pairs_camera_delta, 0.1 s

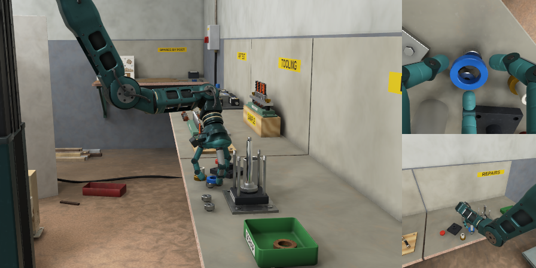R 41 126 1409, 1 98 20, -32 -19 93, 57, tips 0 -37 153, 32 18 153, -32 18 153. Base. Camera 433, -1 -98 -20

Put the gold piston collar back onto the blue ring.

position x=+0 y=-3 z=-1 rotation rx=+0.0 ry=-0.5 rz=-0.1 grip=+1 thumb thumb_x=+0 thumb_y=+0 thumb_z=+0 index index_x=+1 index_y=+0 index_z=+0 middle middle_x=+0 middle_y=+0 middle_z=+0 | base forward=+0 left=+0 turn_left=+0.0
